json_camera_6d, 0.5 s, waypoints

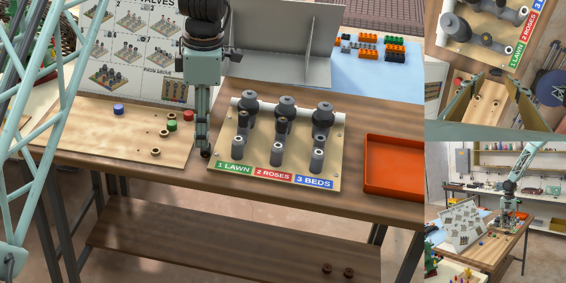R -25 -29 1279, -2 77 63, -2 63 -77, 64. Base. Camera 1662, 3 -77 -63
{"arm": {"position": [-0.025, -0.029, 1.279], "rotation": [1.000, 0.029, -0.001, -0.019, 0.634, -0.773], "gripper": 0.064}, "base": [0.000, 0.000, 0.000]}

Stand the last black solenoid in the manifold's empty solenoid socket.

{"arm": {"position": [-0.025, 0.004, 1.306], "rotation": [0.999, 0.040, -0.009, -0.033, 0.631, -0.775], "gripper": 0.064}, "base": [0.000, 0.000, 0.000]}
